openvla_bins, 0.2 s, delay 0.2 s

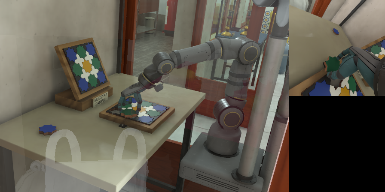R -56 55 1119, -9 92 37, -100 -9 -1, 30, tips 13 10 104, 13 68 105, 6 38 53. Base. Camera 533, 8 -93 -37

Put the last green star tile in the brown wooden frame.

128 130 133 127 129 129 46 128 128 128 128 128 128 128 128 128 128 128 128
